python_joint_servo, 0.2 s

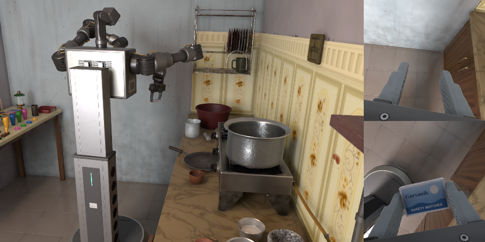R joints 102 42 -112 132 -61 -12 -53, 438 -210 1106, 18 21 -96, 76 -65 0, 57. L joints 120 1 -111 110 -72 -19 17, 574 20 1262, 67 -4 -74, -5 -100 1, 44. Torso joints 911. Base. Camera -1621 -763 1611, 94 16 -30, 18 -98 2
right.servo_j([1.787, 0.732, -1.963, 2.301, -1.060, -0.212, -0.931])
right.gripper.move(0.057)
left.servo_j([2.103, 0.015, -1.931, 1.921, -1.257, -0.332, 0.290])
left.gripper.move(0.044)
torso.move(0.911)
base.move(0.000, 0.000, 0.000)

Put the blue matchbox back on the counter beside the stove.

right.servo_j([1.787, 0.732, -1.963, 2.302, -1.060, -0.213, -0.929])
right.gripper.move(0.055)
left.servo_j([2.104, 0.015, -1.930, 1.923, -1.258, -0.332, 0.292])
base.move(0.062, -0.001, -0.032)
